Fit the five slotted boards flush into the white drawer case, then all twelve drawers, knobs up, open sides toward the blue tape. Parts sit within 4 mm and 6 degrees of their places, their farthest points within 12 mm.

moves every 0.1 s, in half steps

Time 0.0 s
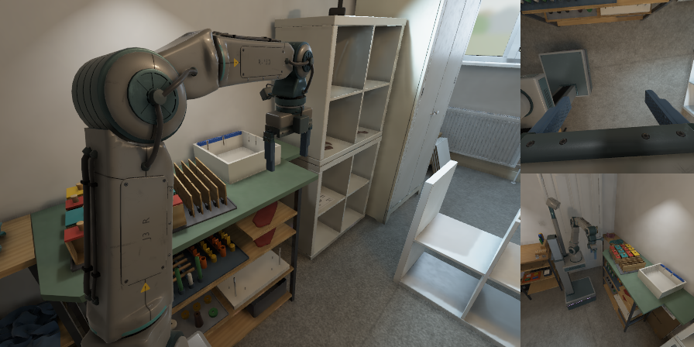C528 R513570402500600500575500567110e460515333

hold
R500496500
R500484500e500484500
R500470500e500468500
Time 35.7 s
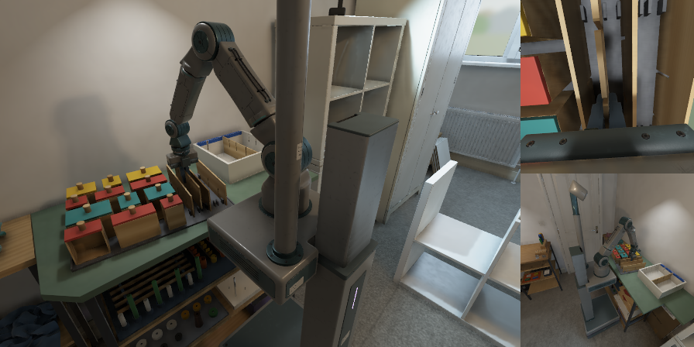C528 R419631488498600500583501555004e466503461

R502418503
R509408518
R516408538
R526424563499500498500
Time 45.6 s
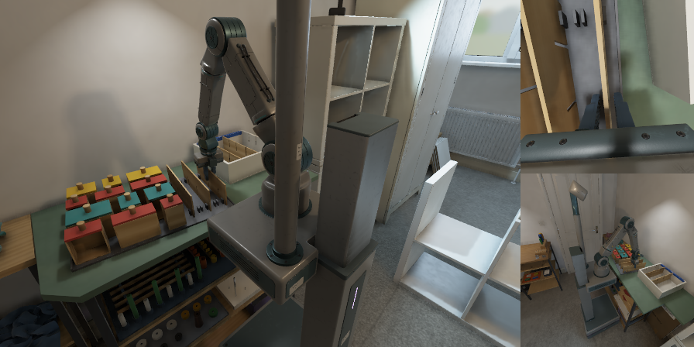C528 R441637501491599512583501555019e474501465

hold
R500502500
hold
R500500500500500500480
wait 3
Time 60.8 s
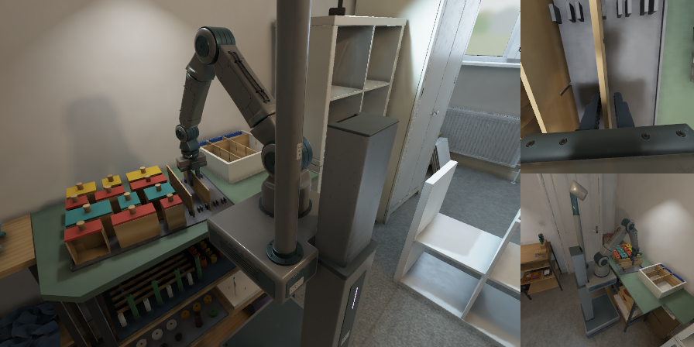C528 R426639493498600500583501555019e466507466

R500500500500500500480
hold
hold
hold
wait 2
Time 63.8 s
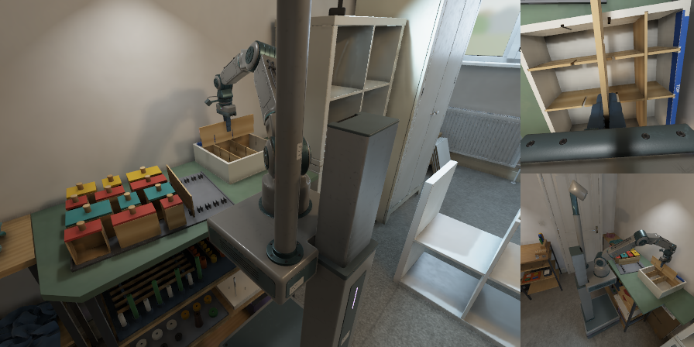C528 R457605570500600501437499578004e500520498

R521516549502494499500
R509518526
R502510509
hold
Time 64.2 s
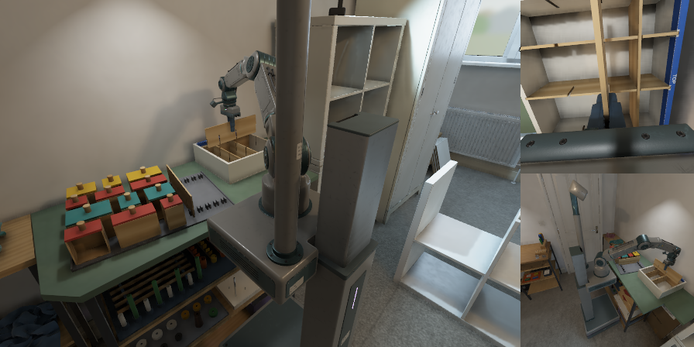C528 R460609577501600502435499576004e500526503

R500498500
R500500500
R500502500
R500510500
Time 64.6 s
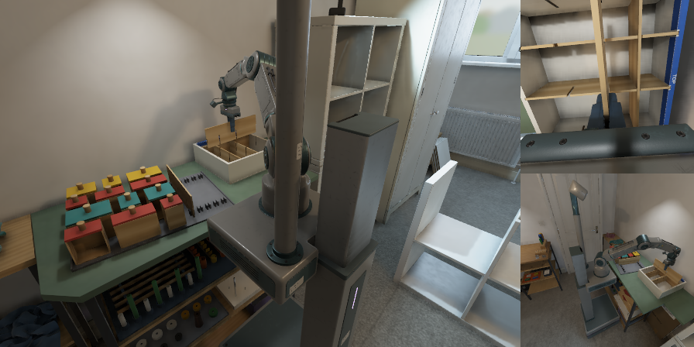C528 R460609577501600502435499576004e500526503

R500518500501500502500
R500524500
R500522497
R498514497
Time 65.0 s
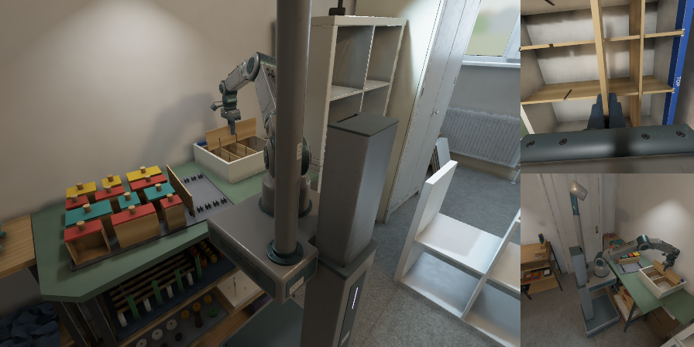C528 R460613577500600502435498576004e500527503

R496508498
R499510498498500501500
R502516499
R500528500498500501500
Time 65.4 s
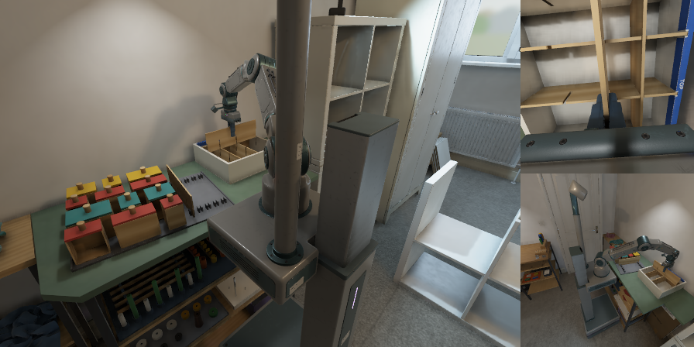C528 R460615577499600501435498576004e501529504

R500538500
R501540502
R502536499
R503528500
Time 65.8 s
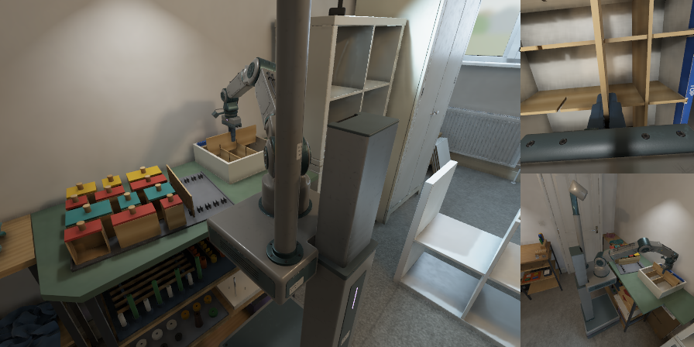C528 R460622577498600501435498576004e501532506

R503522500502500496500
R503514500
R500508500
R498504497
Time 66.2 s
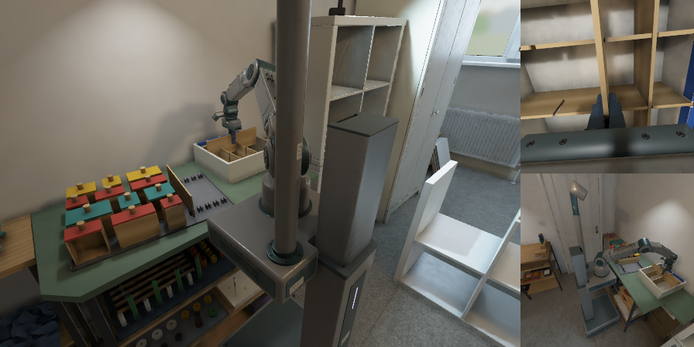C528 R460625577499600501435499576004e500533506

R498504497500500500500
hold
R499506498498500501500
R500506500
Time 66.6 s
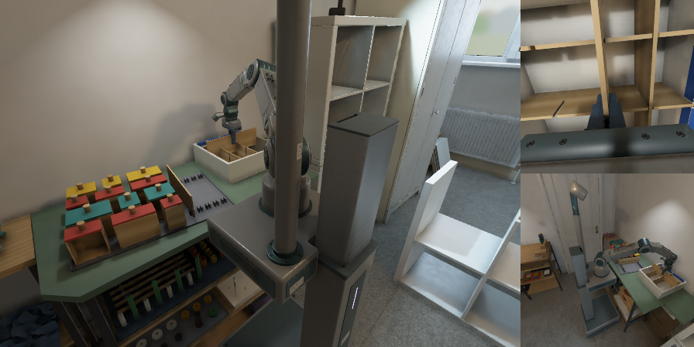C528 R460626577499600501436498576004e500533506

R500508500498498501500
hold
hold
R500500500498498504500
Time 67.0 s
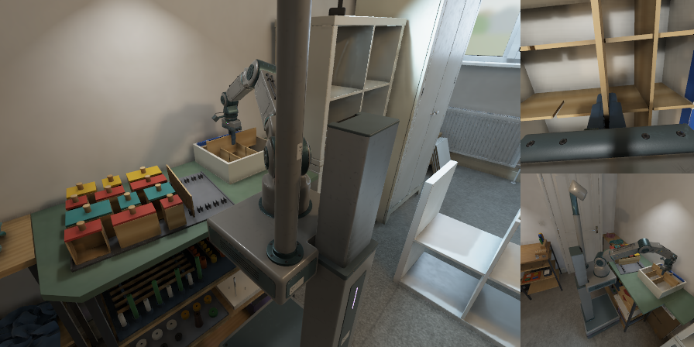C528 R460626577499600501435498576004e500534506

R500492503495498506500
R498492504
hold
R498496501
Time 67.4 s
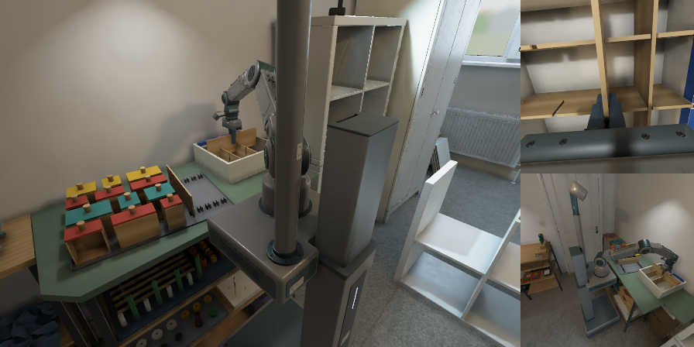C528 R460625577497600499435499576004e501535507

R499500498
hold
R502502499500500500500
R503502500
hold
R501504502
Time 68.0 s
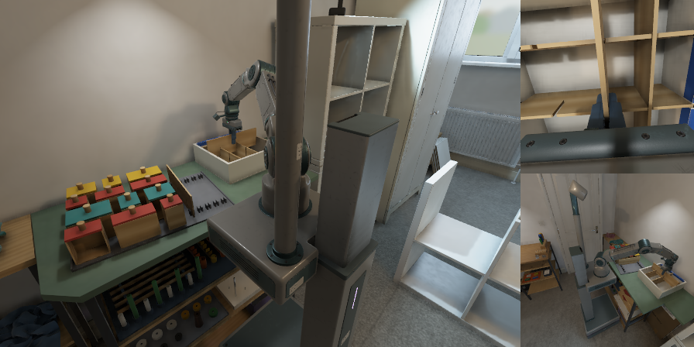C528 R460625577496600499435498576004e501534507

R501506502502500499500
R500508500
R500508500502500499500
hold
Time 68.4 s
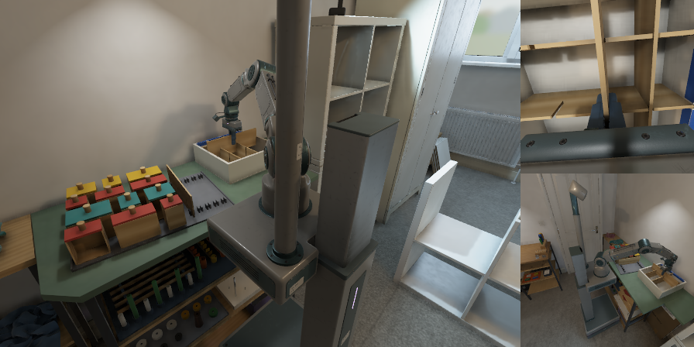C528 R460626577498600501435498576004e501534507

hold
R500502500499500498500
hold
hold
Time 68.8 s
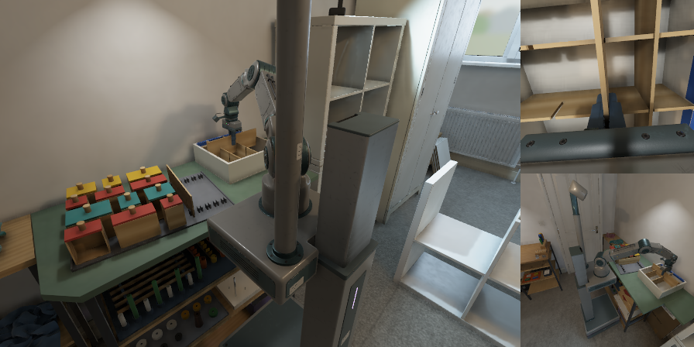C528 R460627577498600500435498576004e501534507

R501504502500500497500
R500508500502500496500
R499508498
R499508498
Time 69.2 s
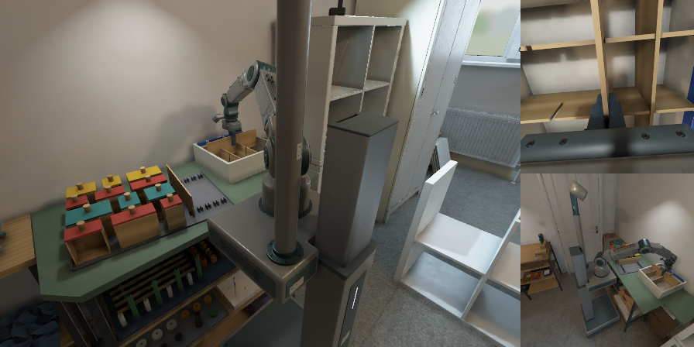C528 R460628577498600501435498576004e500534507

R499510498500500500500
R500514500
hold
R500506500
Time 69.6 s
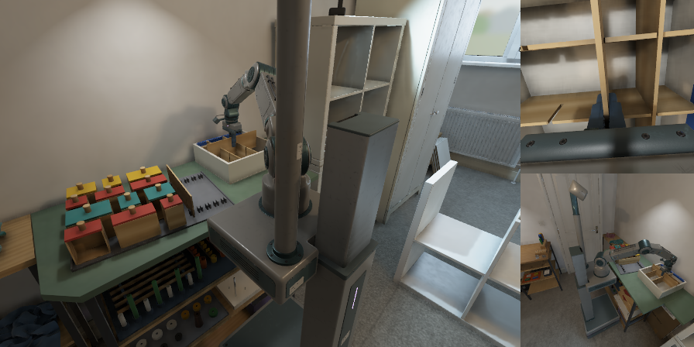C528 R460629577497600500435498576004e500536508

hold
hold
R500516500
R502530499
R502538499
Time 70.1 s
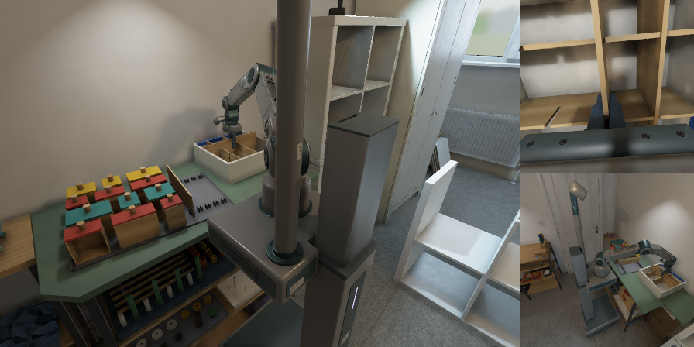C528 R460632577497600500435498576004e500537508

R503538500
R500534500500500500500
R500526500
R500516500
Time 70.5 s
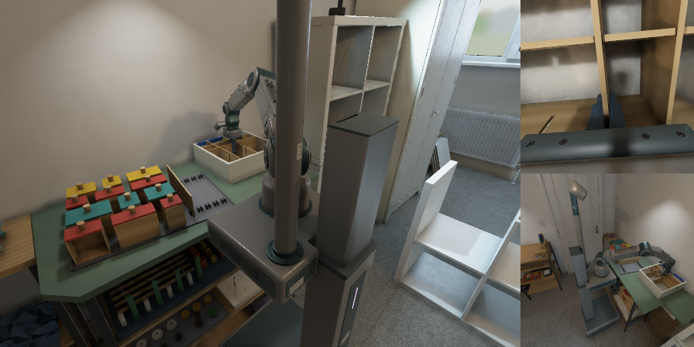C528 R460638577497600500435498576004e500541510

hold
hold
R499504498500500500515
hold
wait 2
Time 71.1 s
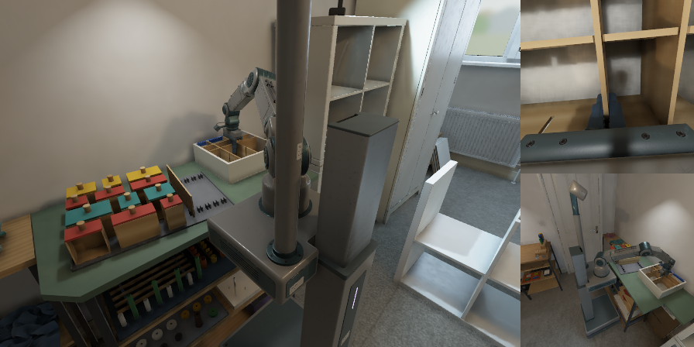C528 R460639577497600500435498576004e500541510

hold
R498502501
hold
hold
hold
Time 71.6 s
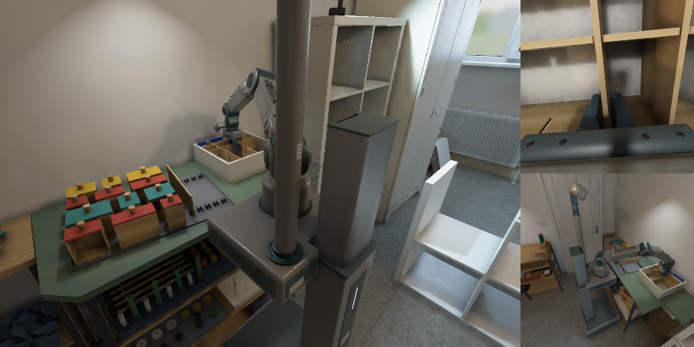C528 R460639577497600500435498576019e500541510

R500482500
R500462500
R500436500
R498422497
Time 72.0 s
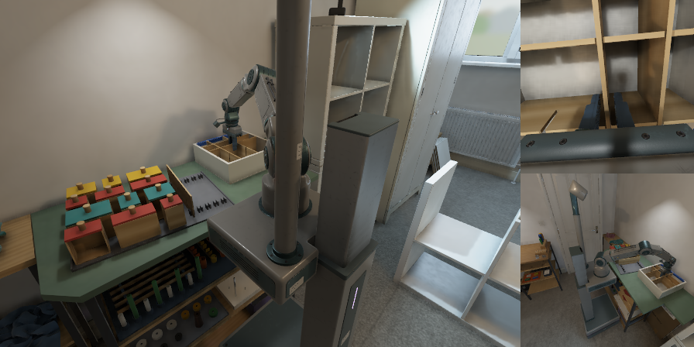C528 R460632577497600500435498576019e500537508

R490422480
R478436457500504500500
R463454430500514500500e497438462
R455472412499526498500e490436455
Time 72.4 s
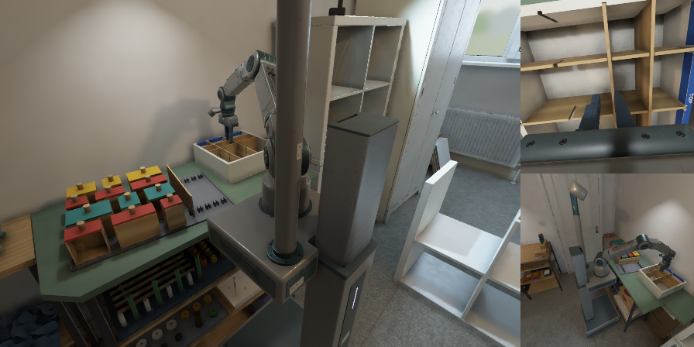C528 R455618569497600501439498579019e500524501

R455486409499540498500e476442453
R457494415500550500500
R459498421500554500500
R460498422498554501500
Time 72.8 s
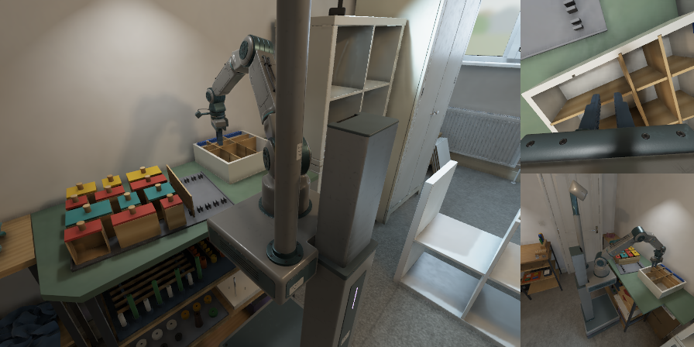C528 R446616550498600501468498595019e495513491

R460500422497554500500
R460500422499556498500
R459498424500556500500
R460498422500556500500
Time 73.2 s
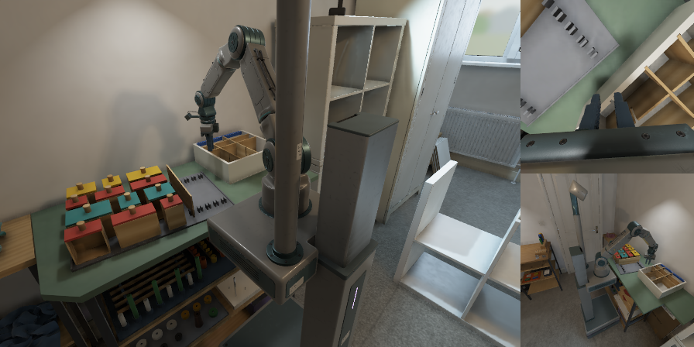C528 R437616533499600501509499600019e487506481

R462500424500554500500
R459500424498554501500
R460498422497556500500
R460498422499556498500
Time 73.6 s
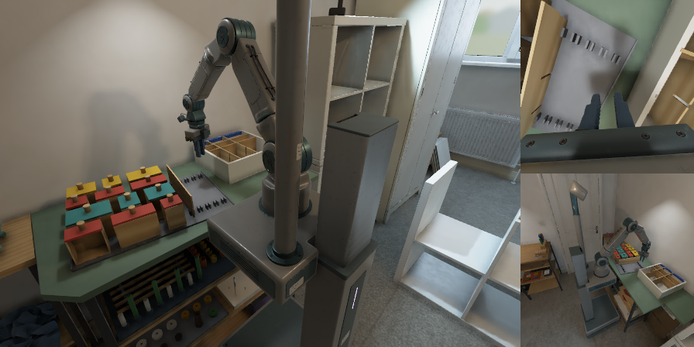C528 R429616516499600500548500588019e480502471

R459500421500554500500
R458500419498552501500
R454498414498546501500
R452502408500538500500
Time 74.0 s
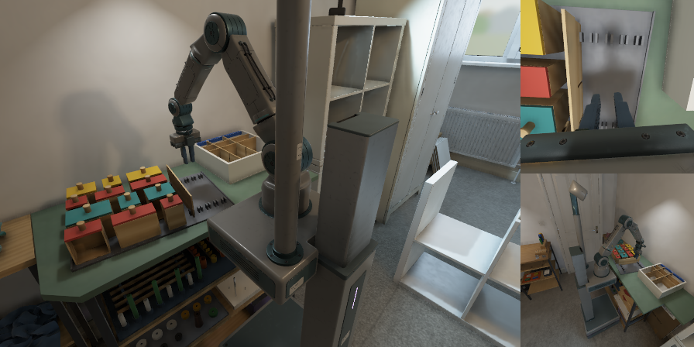C528 R422616501499600500575501567019e473499460

R457510418500522500500
R467518435500508500500
R482522461
R490522480
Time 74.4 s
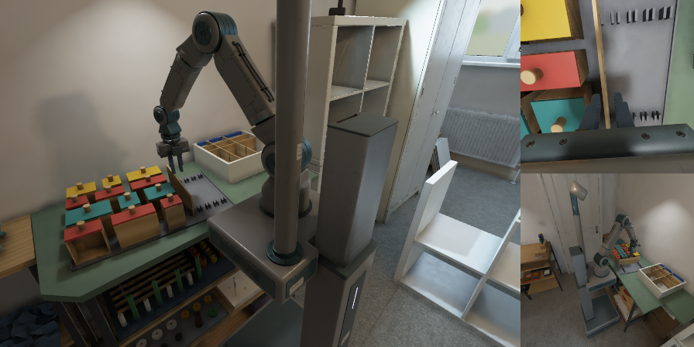C528 R413619484499600500583500556019e468499454

hold
R499504498
hold
hold
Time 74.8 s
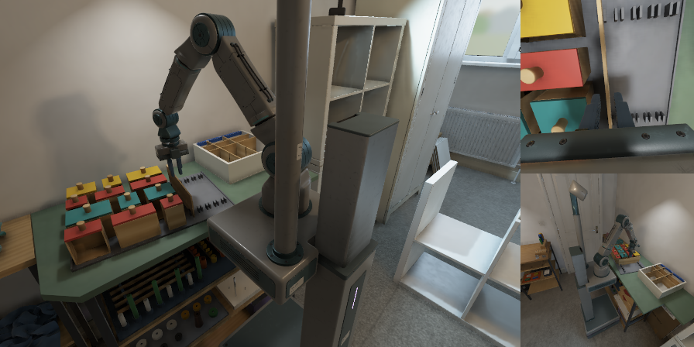C528 R413621483499600500583501556019e467500454

R500512500
R500528500
R500544500
R498554501
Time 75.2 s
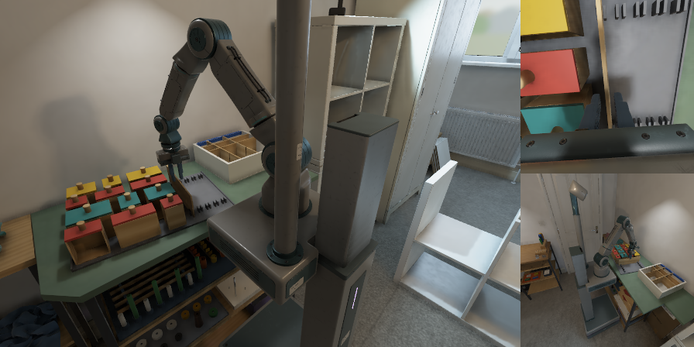C528 R413627483499600500583501556019e464502456

R500556500
R501552502
R503538500
R500524500
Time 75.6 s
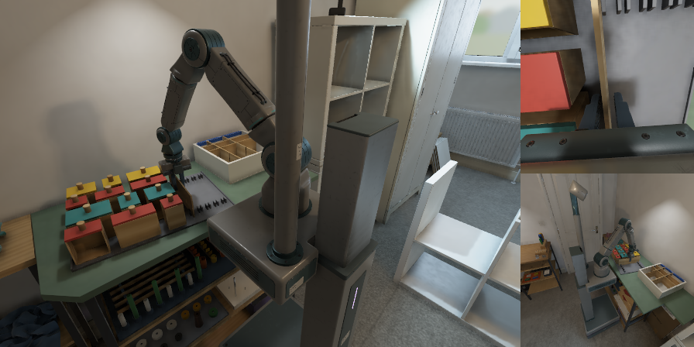C528 R413638483499600500583501556019e459508459

hold
R500502500
R500500500500500500480
hold
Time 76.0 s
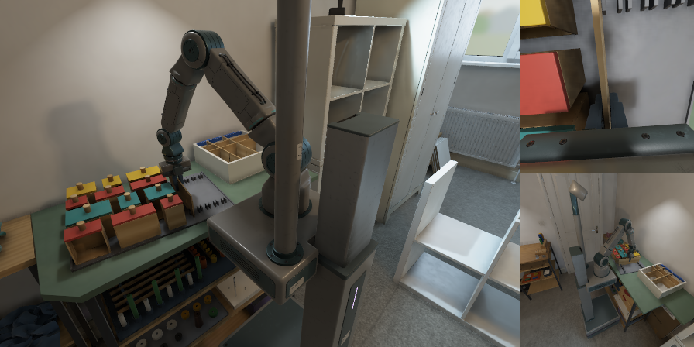C528 R413639483499600500583501556004e458509459

hold
hold
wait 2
R500486500
R500470500
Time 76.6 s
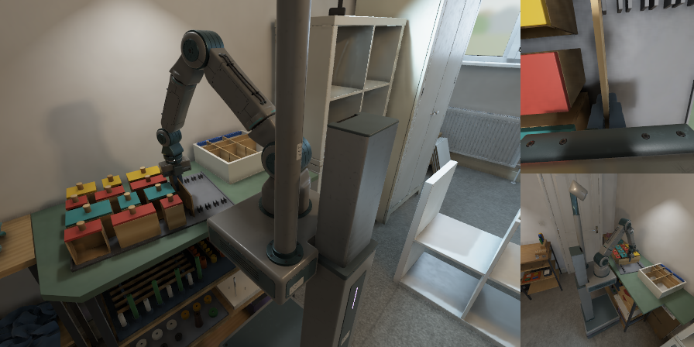C528 R413638483499600500583501556004e458508459

R500456500
R502448503
R511436515498500501500
R524426529498502501500
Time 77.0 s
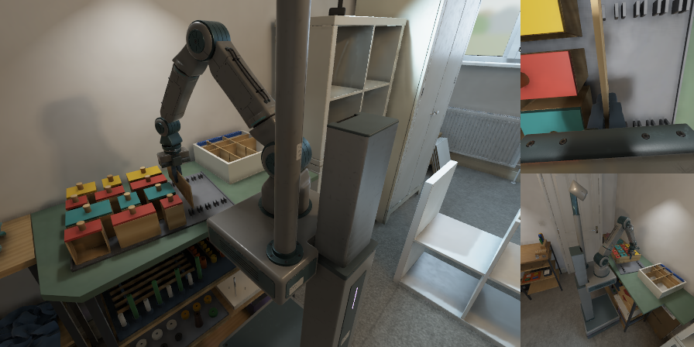C528 R413627484499600500583501556004e465502456

R545426554500510500500
R562434574500522500500
R566452580499536498500
R564466580499546498500
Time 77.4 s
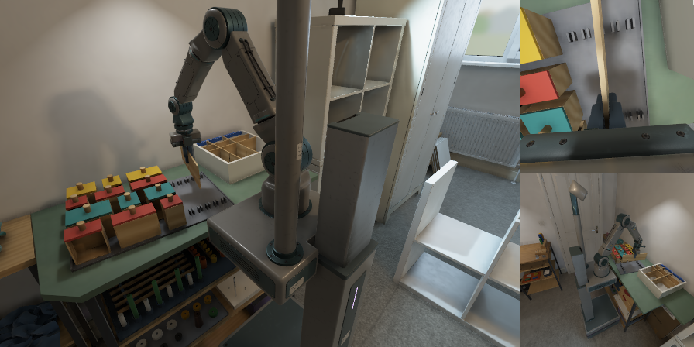C528 R423614496499600500589501546004e476496457

R560478575499552498500
R561484572500554500500
R562490574500554500500
R560494575499554498500
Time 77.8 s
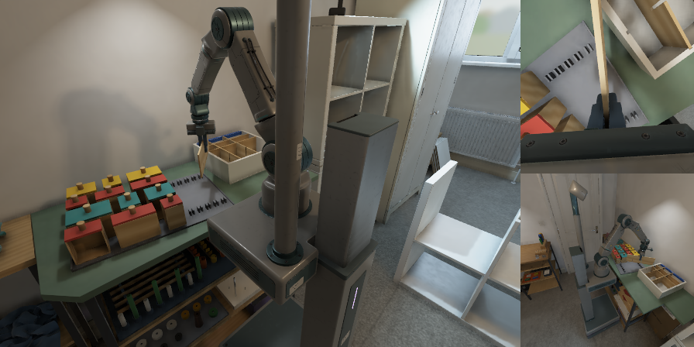C528 R436610512499600499600501509004e480496461

R559494573499554498500
R559490573500554500500
R562486574500554500500
R562486574500552500500
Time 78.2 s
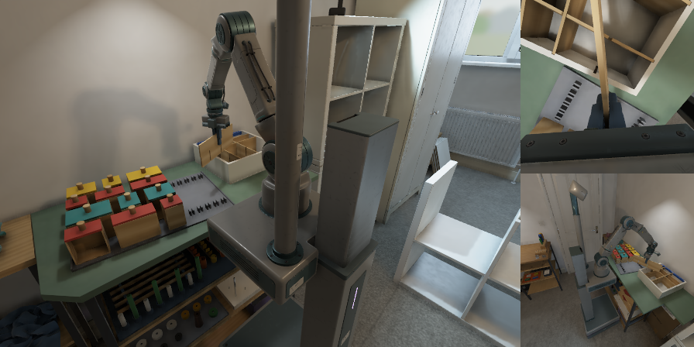C528 R450608530499600498593500463004e482498467

R560484575500552500500
R559484573500552500500
R562488578501546502500
R568494582501538502500
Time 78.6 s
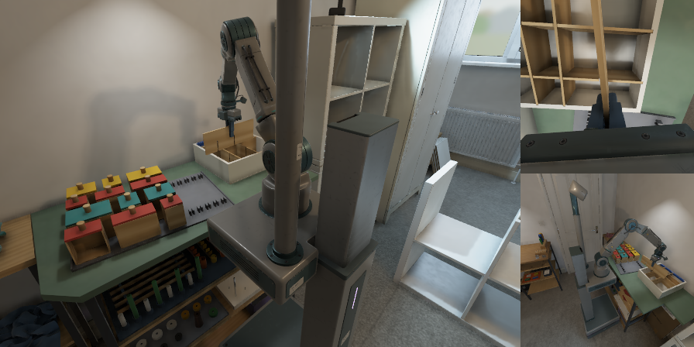C528 R463605547498600498573500432004e484502475

R560506575500522500500
R548518559500508500500
R529522536500502500500
R516520518
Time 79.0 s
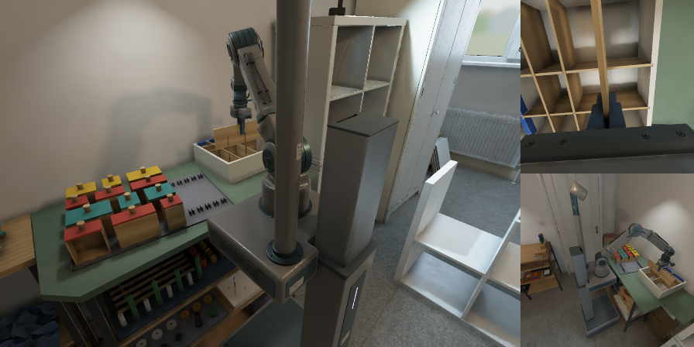C528 R474608560497600498565500424004e486509484

R505512506
hold
hold
hold
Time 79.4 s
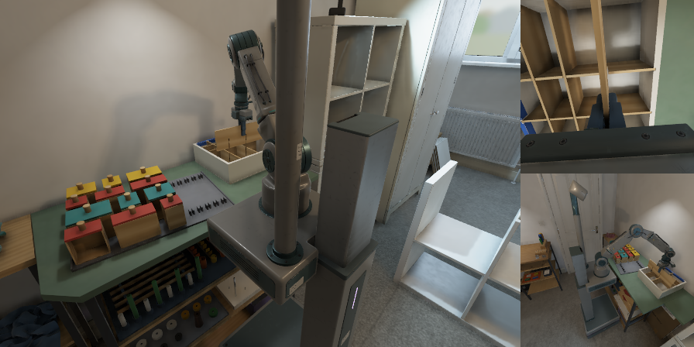C528 R474609561497600498565500424004e486510485

R500510497
R500522497
R499526498
R500522500
